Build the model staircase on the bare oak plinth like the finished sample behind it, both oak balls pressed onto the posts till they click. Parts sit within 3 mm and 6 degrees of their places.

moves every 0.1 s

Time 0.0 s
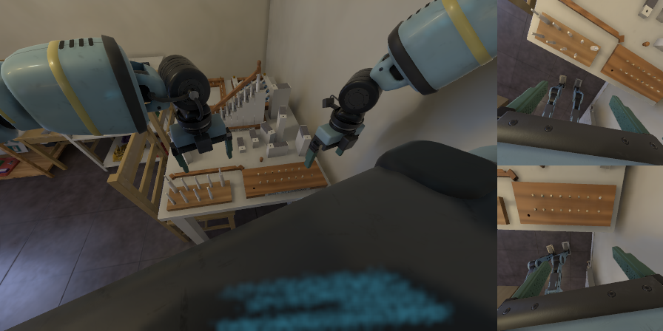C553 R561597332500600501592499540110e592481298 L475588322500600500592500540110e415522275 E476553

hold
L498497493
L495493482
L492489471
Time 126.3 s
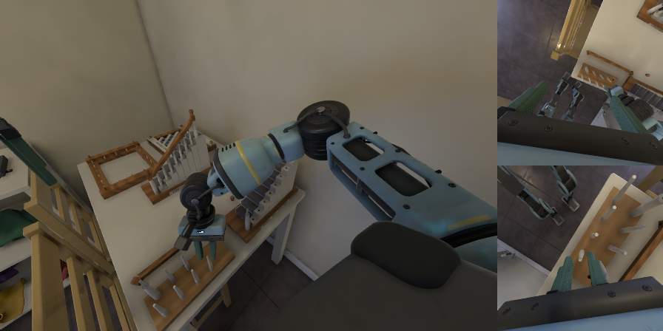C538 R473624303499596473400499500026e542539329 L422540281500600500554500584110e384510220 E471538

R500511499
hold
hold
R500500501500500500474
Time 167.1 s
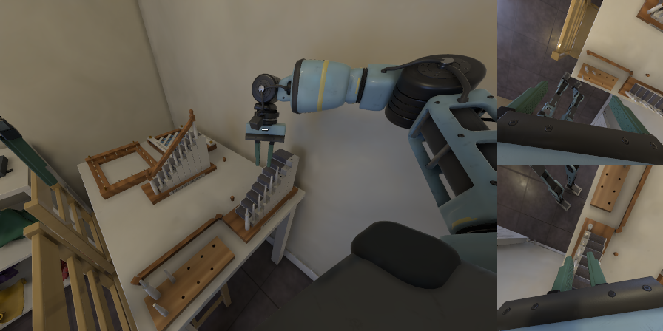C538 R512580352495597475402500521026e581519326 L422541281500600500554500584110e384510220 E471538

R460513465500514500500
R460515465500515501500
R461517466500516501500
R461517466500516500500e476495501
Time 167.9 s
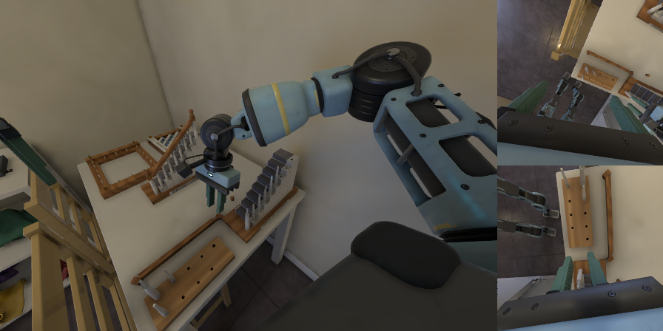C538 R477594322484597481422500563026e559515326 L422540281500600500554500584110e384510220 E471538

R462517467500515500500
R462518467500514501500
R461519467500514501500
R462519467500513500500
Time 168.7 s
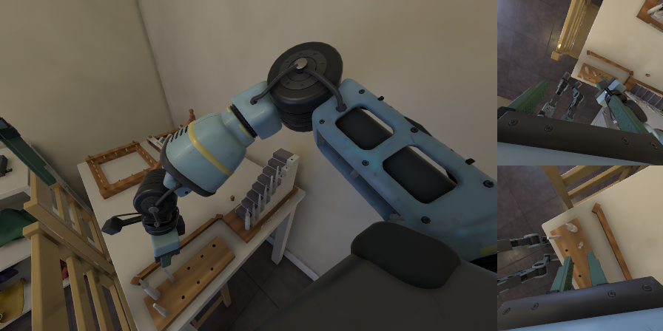C538 R448611297478597487448500585026e524516317 L422540281500600500554500584110e384510220 E471538

R492514494
R497507498
hold
hold
hold
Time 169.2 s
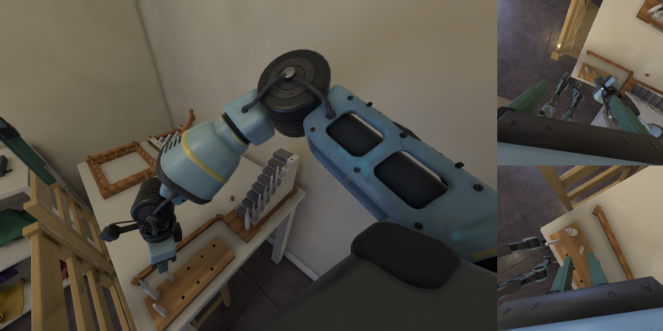C538 R446614296478597487449500586026e520518315 L422540281500600500554500584110e384510220 E471538

R498509499500500501500
R495518498500500502500
R496523498
R498522499
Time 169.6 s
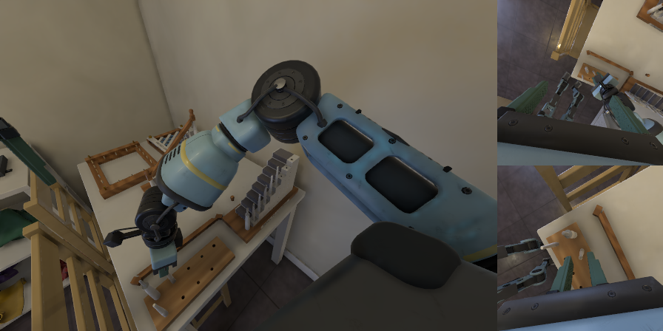C538 R445619295476596487449499586026e518522315 L422540281500600500554500584110e384510220 E471538

R499518500
R499512499
R499506499
R500502500
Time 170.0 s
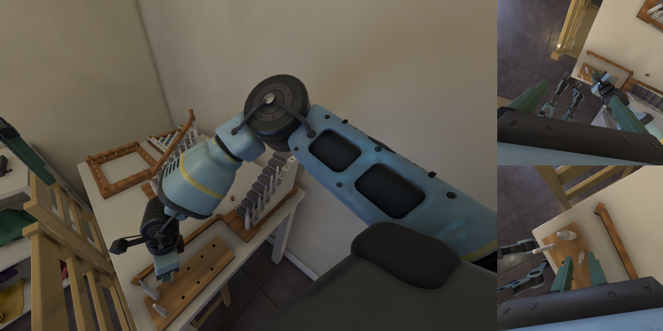C538 R444626295476596487449499586026e516525315 L422540281500600500554500584110e384510219 E471538

hold
R501500500500500500474
hold
hold
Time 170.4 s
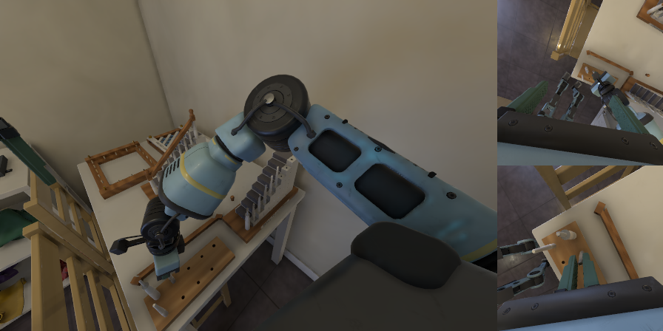C538 R444626295476596487449499586011e516525315 L422540281500600500554500584110e384510219 E471538

hold
hold
hold
R500489502
R501478505500501500500
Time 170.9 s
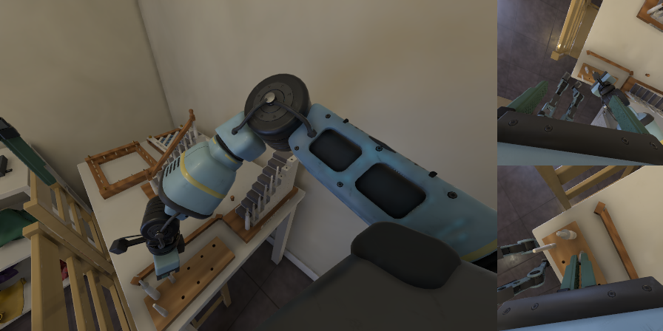C538 R444626295476596487449499586006e517524315 L422540281500600500554500584110e384510219 E471538

R503472516
R506472528500501500500
R509475539500502500500
R510479544500503500500
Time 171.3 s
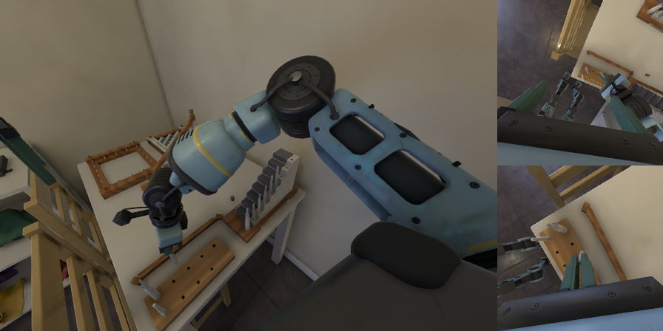C538 R447612307476596488451499587006e526520319 L422540281500600500554500584110e384510220 E471538

R511483547500503500500
R511485548500502500500
R511486548500503500500
R511487549500503499500
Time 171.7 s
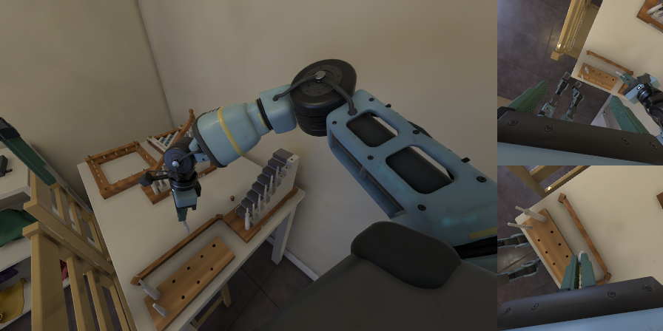C538 R452606325475596488454499589006e535521324 L422540281500600500554500584110e384510220 E471538

R513486548500503499500
R515486547500503500500
R519486545501503500500
R524485543501503500500
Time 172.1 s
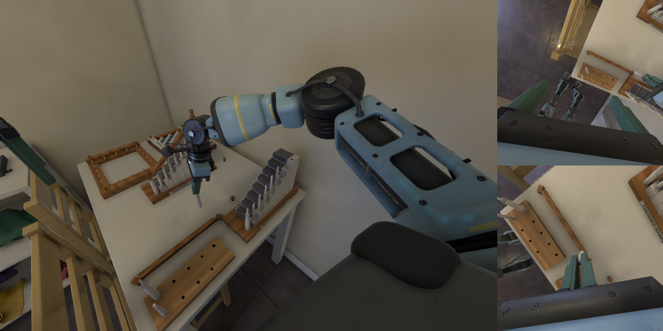C538 R460599348475596489459499591006e541524327 L422540281500600500554500584110e384510219 E471538

R530484538500504500500
R535484533500504500500
R540484529500503500500
R543485523500503499500
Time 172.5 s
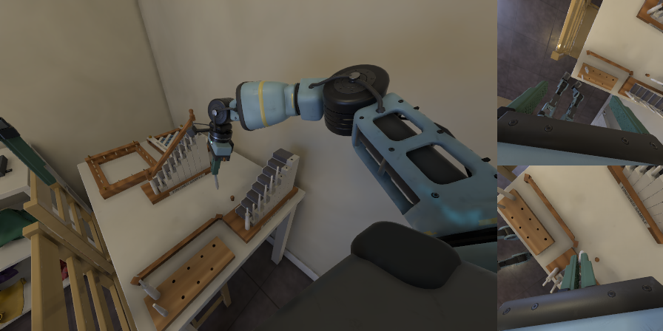C538 R475592363474596491464499593006e553523329 L422540281500600500554500584110e384510219 E471538

R546486517500503499500
R548485512500503499500
R549486507500503500500
R550487505500503500500e546499495
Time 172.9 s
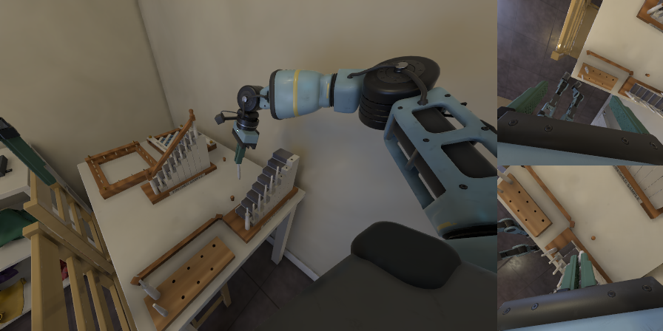C538 R496586369475596492468499595006e571520328 L422540281500600500554500584110e384510219 E471538

R550488505499503499500
R549488505499503499500
R548490504500502500500e540505490
R547492504500502500500e538512491
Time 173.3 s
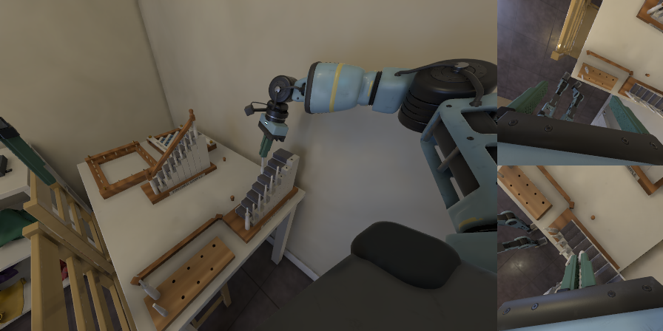C538 R518581371474596493472500596006e589521324 L422540281500600500554500584110e384510219 E471538

R541496504e530510491
R534501504
R523507502500501499500
R513510501
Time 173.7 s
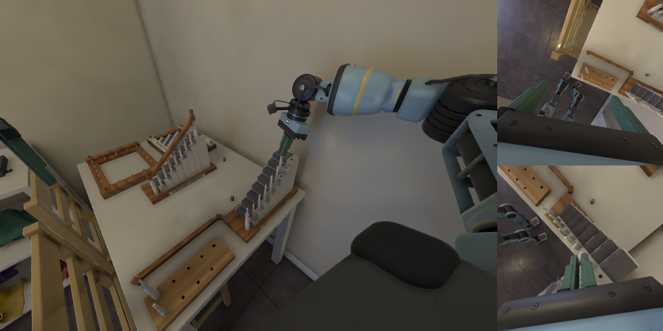C538 R533581372475596493474500597006e600525320 L422540281500600500554500584110e383510220 E471538

R505508501
hold
R500500500
hold
R500501500
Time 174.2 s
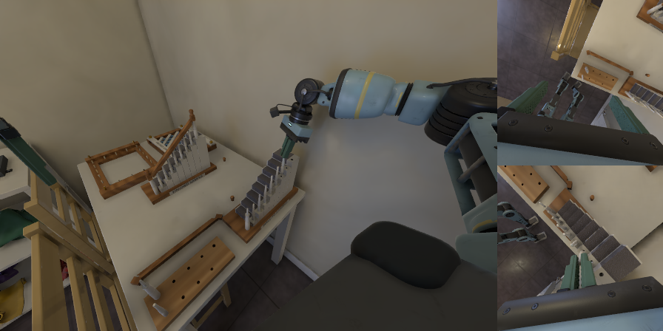C538 R535583372475597494474500597006e601526320 L422540281500600500554500584110e384510220 E471538

R500504501
R500507502
R500507502
R500505501
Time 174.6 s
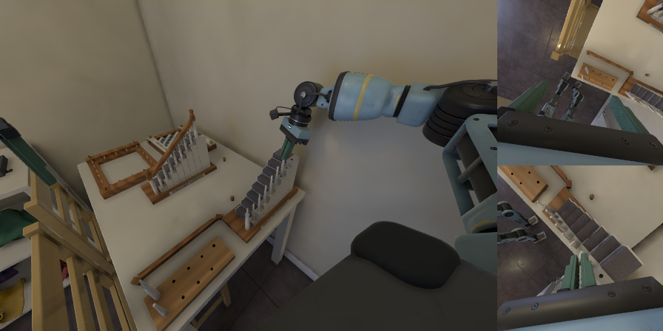C538 R535585373475597493474500597006e601527320 L422540281500600500554500584110e384510220 E471538

R500504500
R500504500
R500505500
R500505500
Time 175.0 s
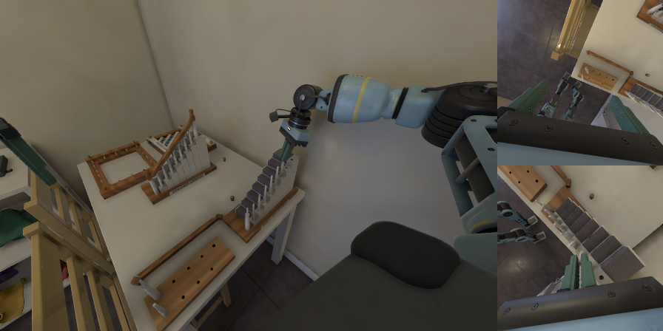C538 R535587373475597494474500597006e601527321 L422540281500600500554500584110e384510220 E471538

R500505500
R500504500
R500504500
R500504500
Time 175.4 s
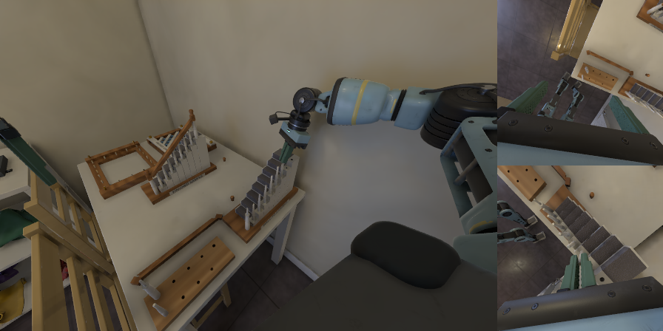C538 R535589373475597494474500597006e601528321 L422540281500600500554500584110e384510220 E471538

hold
hold
R500502500500500500513
hold
